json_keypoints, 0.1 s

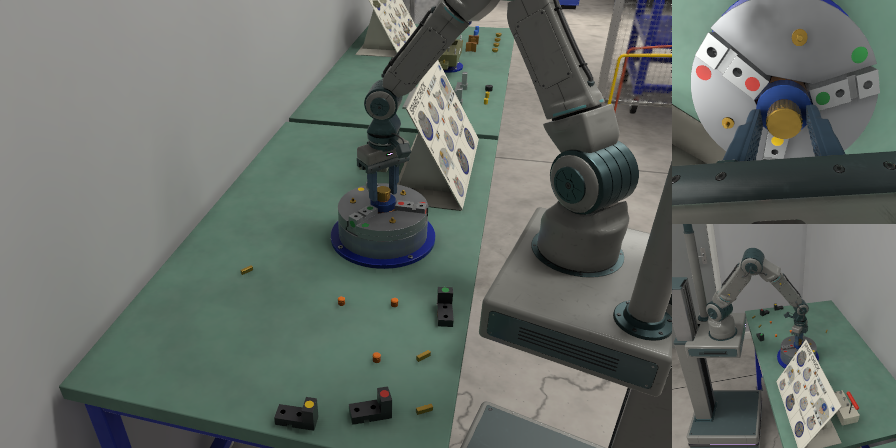R 499 -57 968, 0 -1 -100, 49 87 -1, 44. Base. Camera -47 1029 1679, 44 -71 -55, -86 -51 -4
{"arm": {"points": [498.4, -55.5, 1087.7, 483.3, -84.7, 968.0, 514.6, -29.2, 967.5]}, "base": [0.0, 0.0, 0.000]}

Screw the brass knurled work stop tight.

{"arm": {"points": [497.9, -55.5, 1087.5, 484.3, -84.9, 967.6, 513.4, -28.2, 967.4]}}
